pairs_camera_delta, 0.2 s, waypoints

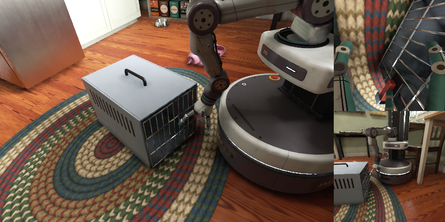R 120 52 847, -29 71 64, -68 -62 39, 119, tips 0 -69 123, 59 34 123, -65 38 120. Camera 775, -8 -75 -65

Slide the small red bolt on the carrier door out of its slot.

position x=+1 y=+0 z=+2 rotation rx=+0.0 ry=+0.2 rz=+0.0 grip=-7 thumb thumb_x=+0 thumb_y=+0 thumb_z=+0 middle middle_x=+42 middle_y=-24 middle_z=+8
